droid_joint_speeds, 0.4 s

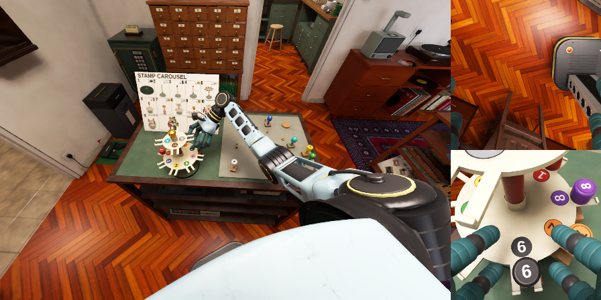R joints 40 11 -13 66 63 -96 13, 562 -96 120, -3 71 -70, 100 4 0, 41, tips 18 -29 131, 19 29 131, -19 29 131, -19 -29 131. L joints 37 130 -21 113 -53 97 -85, 292 450 398, 0 0 -100, 0 -100 0, 112, tips 19 66 131, 19 -66 131, -19 -66 131, -19 66 131. Torso joints 749. Base. Head -26 52. Camera 120 -31 621, 55 -27 -79, -44 -90 0

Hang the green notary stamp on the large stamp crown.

[-0.24, 0.25, 0.27, 0.46, 0.13, -0.14, 0.22, 0.70, 0.000, 0.013, -0.002, 0.000, -0.020, -0.002, 0.000, -0.017, -0.003, 0.000, 0.016, -0.003, 0.01, 0.00, 0.00, 0.00, 0.00, 0.00, 0.00, 0.00, 0.000, 0.000, 0.000, 0.000, 0.000, 0.000, 0.000, 0.000, 0.000, 0.000, 0.000, 0.000, 0.000, 0.000, 0.000, 0.000, 0.00, 0.00]
